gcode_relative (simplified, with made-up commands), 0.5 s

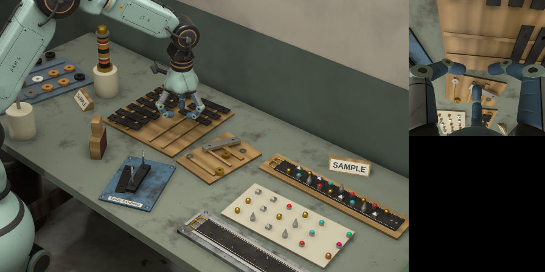R 446 -231 85, -2 0 -100, 90 -43 -2, 41, tips 0 -28 133, 25 14 133, -25 14 133. Base. Camera -756 -1235 1133, 65 49 -58, 62 -78 2

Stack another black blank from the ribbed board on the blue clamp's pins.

G91 G1 X82.5 Y19.6 Z-29.9 A-0.1 B-0.3 C19.3 S41.2
